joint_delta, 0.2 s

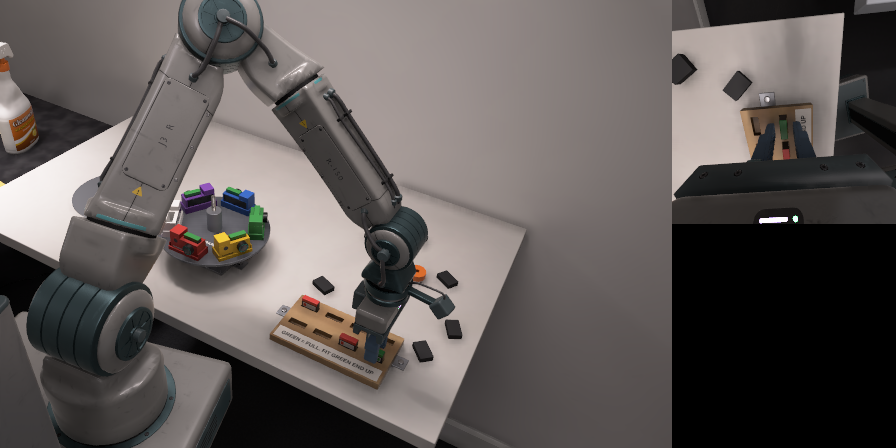R joints 8 40 -60 127 52 44 0, 275 -328 38, 0 0 -100, -97 24 0, 25. Torso joints 486. Camera -363 -355 759, 78 14 -61, 23 -97 8

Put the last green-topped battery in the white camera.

R497504494500505505495500
